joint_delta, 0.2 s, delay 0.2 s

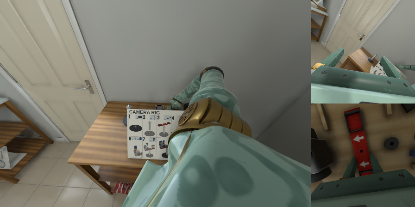R joints 28 91 -83 80 -103 29 56, 220 -685 24, 11 -22 -97, -90 -43 -1, 39. L joints -25 44 25 137 -86 44 -34, 370 249 344, 68 -73 -7, -64 -64 43, 110. Torso joints 457. Base. Head -63 38. Camera 71 -77 647, 36 -70 -62, -89 -46 0

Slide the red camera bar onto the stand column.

R502509503510497505501490 L500500500500500500499500 B500500500 E501500
